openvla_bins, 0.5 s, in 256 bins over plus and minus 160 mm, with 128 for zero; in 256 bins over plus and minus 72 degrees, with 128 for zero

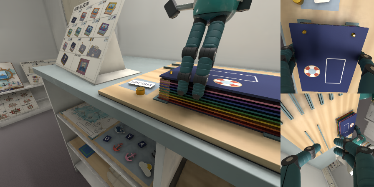R 450 -208 168, -59 70 41, -68 -15 -72, 27, tips 0 -23 145, 12 22 146, -12 21 146. L 118 -34 226, 1 91 42, 61 -34 72, 124, tips 0 72 146, 12 -69 147, -12 -69 147. Base. Head 13 25. Camera 898, 0 -91 -42

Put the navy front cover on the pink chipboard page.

128 128 128 128 128 128 54 128 128 128 128 128 128 128 128 128 129 127 128 128 128 128 220 128 128 128 128 128 128 128 128 128 128 128 128 128 128
